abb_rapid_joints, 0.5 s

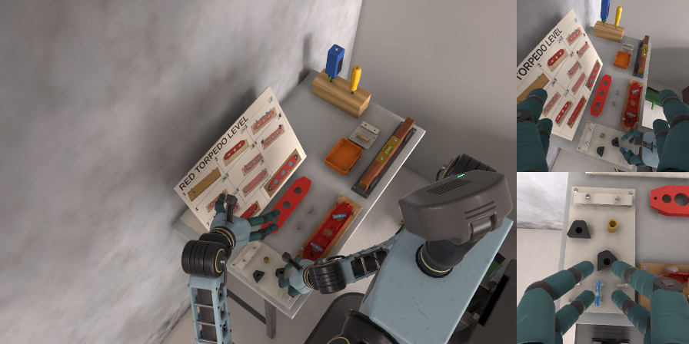R joints -2 -2 -63 109 -27 -94 144, 319 66 867, 48 2 -88, 5 -100 1, 18, tips 19 -17 132, 19 17 131, -19 17 131, -19 -17 131. L joints 40 37 -17 122 -91 91 -103, 435 84 1181, 17 -76 -63, -96 -28 9, 112, tips 19 66 131, 19 -66 131, -19 -66 131, -19 66 131. Torso joints 769. Base. Camera 114 412 2204, 31 -37 -88, -80 -60 -3
T_ROB_R: MoveAbsJ [-1.6,-1.6,-63.4,109.2,-27.2,-94.1,144.3], vmax, fine, tool0;
T_ROB_R: g_MoveTo 17.5;
T_ROB_R: Set_thumb [18.6,-17.0,131.5];
T_ROB_R: Set_index [18.6,16.7,131.1];
T_ROB_R: Set_middle [-18.6,17.2,131.2];
T_ROB_R: Set_ring [-18.6,-17.3,131.3];
T_ROB_L: MoveAbsJ [40.4,36.5,-16.6,121.6,-91.2,90.5,-102.5], vmax, fine, tool0;
T_ROB_L: g_MoveTo 111.7;
T_ROB_L: Set_thumb [18.6,66.1,131.0];
T_ROB_L: Set_index [18.6,-66.2,131.0];
T_ROB_L: Set_middle [-18.6,-66.2,131.0];
T_ROB_L: Set_ring [-18.6,66.2,131.0];
Set_torso [768.8];
Set_base [0.0,0.0,0.0];

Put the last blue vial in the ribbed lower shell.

T_ROB_R: MoveAbsJ [-1.9,-3.9,-63.6,106.1,-29.2,-93.8,147.3], vmax, fine, tool0;
T_ROB_R: g_MoveTo 17.9;
T_ROB_R: Set_thumb [18.6,-16.2,131.4];
T_ROB_R: Set_index [18.6,17.5,131.4];
T_ROB_R: Set_middle [-18.6,17.3,131.2];
T_ROB_R: Set_ring [-18.6,-17.8,131.3];
T_ROB_L: MoveAbsJ [40.4,36.5,-16.6,121.6,-91.2,90.5,-102.6], vmax, fine, tool0;
Set_base [-0.1,0.2,0.0];
